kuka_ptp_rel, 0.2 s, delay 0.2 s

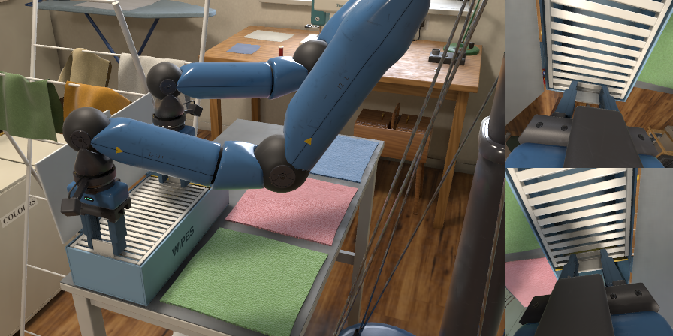R joints -38 41 55 0 -95 -53, 541 147 110, 0 1 -100, 100 2 0, 43. L joints 22 23 84 0 -108 -111, 538 397 109, 0 1 -100, -100 -1 0, 43. Torso joints 745. Base. Camera -4 1001 679, 34 -81 -48, -92 -38 -1

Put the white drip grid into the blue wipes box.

R: PTP_REL {A1 0.07, A2 0.56, A3 -5.09, A4 0.00, A5 4.53, A6 -0.06}
R: GRIP(33.4)
L: PTP_REL {A1 0.05, A2 -0.69, A3 -3.19, A4 0.01, A5 3.88, A6 -0.03}
L: GRIP(33.4)
